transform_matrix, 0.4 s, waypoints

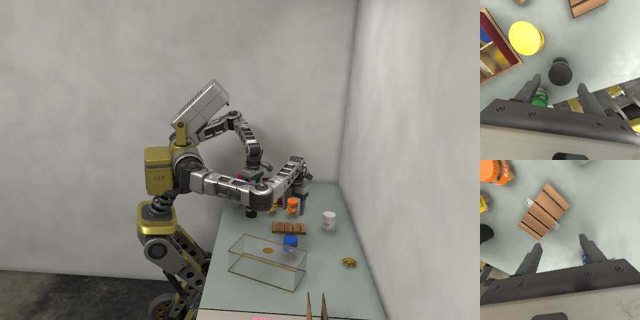R 480 -222 133, 0 0 -100, 60 -80 0, 72. L 360 1 127, 0 -1 -100, -80 -61 1, 72. Base. Camera -121 -1676 938, 23 91 -35, 97 -23 2
right matrix: 0.801 0.599 0.005 0.480 0.599 -0.801 0.000 -0.222 0.004 0.003 -1.000 0.133; gripper: 0.072
left matrix: 0.606 -0.796 -0.002 0.360 -0.795 -0.606 -0.012 0.001 0.008 0.009 -1.000 0.127; gripper: 0.072
base: 0.000 0.000 0.000

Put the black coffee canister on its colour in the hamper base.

right matrix: 0.802 0.597 0.004 0.480 0.597 -0.802 -0.003 -0.222 0.001 0.005 -1.000 0.133
left matrix: 0.606 -0.796 -0.002 0.358 -0.796 -0.606 -0.001 0.001 0.000 0.002 -1.000 0.069
